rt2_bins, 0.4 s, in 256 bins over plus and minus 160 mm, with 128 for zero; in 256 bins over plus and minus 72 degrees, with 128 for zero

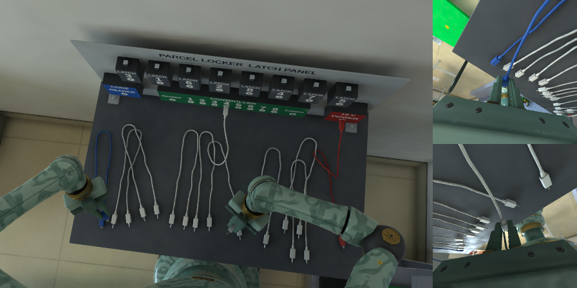R 295 -68 71, -41 29 -86, -58 -81 1, 13. L 283 316 73, -43 -30 -86, 58 -81 -1, 13. Base. Camera 293 -19 1203, 20 3 -98, 13 -99 0

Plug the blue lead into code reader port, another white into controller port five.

0 168 167 144 128 128 67 255 173 91 144 127 127 189 255 128 128 128
